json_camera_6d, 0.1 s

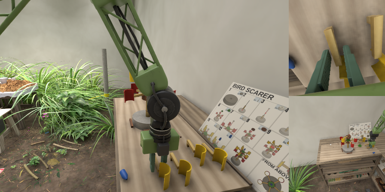R 44 245 487, -2 95 32, 98 -4 20, 26. Base. Camera 413, 3 -95 -32
{"arm": {"position": [0.044, 0.245, 0.487], "rotation": [-0.206, -0.314, 0.927, 0.978, -0.042, 0.203], "gripper": 0.026}, "base": [0.000, 0.000, 0.000]}

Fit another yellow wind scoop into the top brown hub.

{"arm": {"position": [0.043, 0.245, 0.487], "rotation": [-0.211, -0.314, 0.926, 0.977, -0.044, 0.207], "gripper": 0.026}, "base": [0.000, 0.000, 0.000]}
